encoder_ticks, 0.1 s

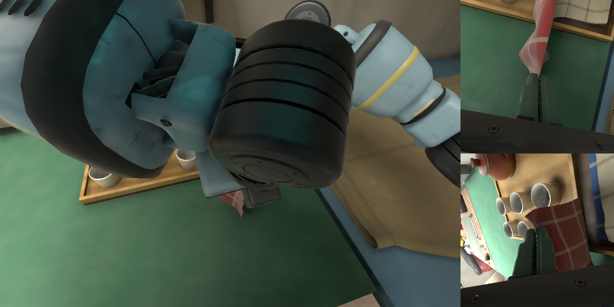R joints 110 26 -63 87 98 -69 49, 594 -5 926, 7 72 -69, 13 -69 -71, 2. L joints 139 5 -86 117 84 -98 122, 403 -37 927, 40 3 -91, 18 -98 5, 2. Torso joints 297. Base. Head -5 49. Camera 226 -6 1194, 65 -5 -76, -8 -100 0
3304,2349,1336,3033,3167,1261,2602,2,3635,2109,1065,3376,3007,936,3433,2,297,0,0,2048,1995,2608

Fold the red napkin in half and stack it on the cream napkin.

3304,2351,1337,3039,3166,1263,2606,4,3637,2107,1067,3378,3009,935,3437,0,297,42,7,2048,1996,2608
